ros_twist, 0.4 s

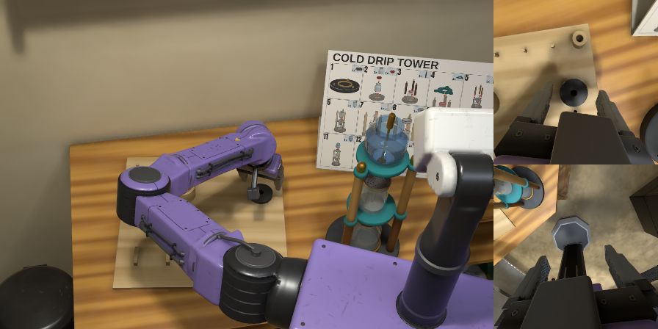R 342 -109 409, 0 0 -100, 0 -100 0, 94. L 584 358 70, 34 -2 -94, -4 -100 0, 74. Base. Camera -529 100 1377, 65 17 -74, 28 -96 2

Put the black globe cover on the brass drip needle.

right_twist: {linear: {x: 0.000, y: 0.000, z: 0.000}, angular: {x: 0.00, y: 0.00, z: 0.00}}
right_gripper: {position: 0.094}
left_twist: {linear: {x: -0.004, y: -0.001, z: -0.062}, angular: {x: 0.02, y: -0.01, z: 0.00}}
left_gripper: {position: 0.074}
cmd_vel: {linear: {x: 0.000, y: 0.000}, angular: {z: 0.000}}
